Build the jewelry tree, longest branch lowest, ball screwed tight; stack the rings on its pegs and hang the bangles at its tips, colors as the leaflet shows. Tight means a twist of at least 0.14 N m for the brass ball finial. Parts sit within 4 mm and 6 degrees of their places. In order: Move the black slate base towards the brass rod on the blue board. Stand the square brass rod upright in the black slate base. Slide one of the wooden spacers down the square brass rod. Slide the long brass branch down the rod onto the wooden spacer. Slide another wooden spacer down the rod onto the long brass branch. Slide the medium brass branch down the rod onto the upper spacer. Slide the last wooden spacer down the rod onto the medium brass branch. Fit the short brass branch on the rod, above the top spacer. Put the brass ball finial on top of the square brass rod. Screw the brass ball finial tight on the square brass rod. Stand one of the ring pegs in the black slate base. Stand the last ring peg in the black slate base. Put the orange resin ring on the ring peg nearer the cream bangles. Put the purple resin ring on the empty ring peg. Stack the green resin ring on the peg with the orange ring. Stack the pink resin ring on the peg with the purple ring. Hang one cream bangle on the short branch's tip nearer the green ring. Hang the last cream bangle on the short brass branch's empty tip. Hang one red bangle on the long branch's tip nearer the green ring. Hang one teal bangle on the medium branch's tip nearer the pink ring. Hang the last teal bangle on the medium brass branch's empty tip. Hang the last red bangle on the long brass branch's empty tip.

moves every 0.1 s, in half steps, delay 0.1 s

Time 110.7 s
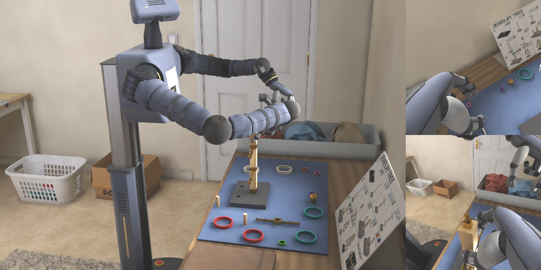C520 R543654651441580512519499598035t516521624i524572625m507572625r490541559l478540553e505620576 L576644691490596472406500533038t515479625i524427626m506427625r490460566l478461560e523616785

Rr500500504l500500503
Rl500500502
Rr500500502
Rr500500502
R504498498l501500501
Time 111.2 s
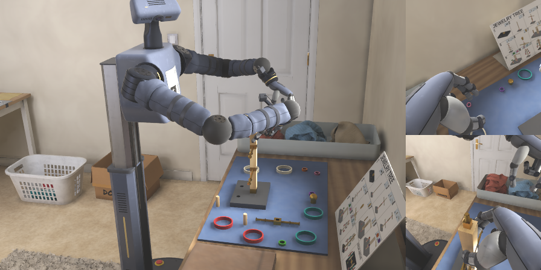C520 R543654651441580512519499598037t515521624i524572625m507573625r490540565l478540558e505620576 L576644691490596472406500533038t515479625i524427626m506427625r490460566l478461560e523616785

R519486494
R537478488
R544496468498502493500l500499501
R543524447496502485500t500498500i500502500m500501500
